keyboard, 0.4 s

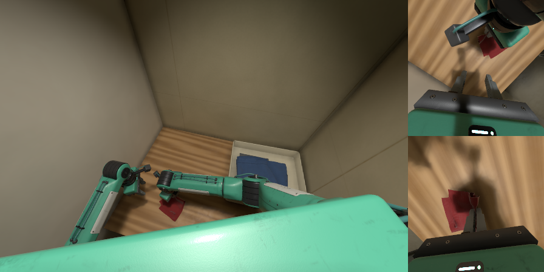R -167 857 266, -2 100 2, 49 -1 87, 4. L -298 744 263, 15 99 4, 21 0 -98, 45. Base. Head -9 52. Camera 906, 0 79 62, 100 0 0

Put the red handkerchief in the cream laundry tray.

R> a10 r41 s17
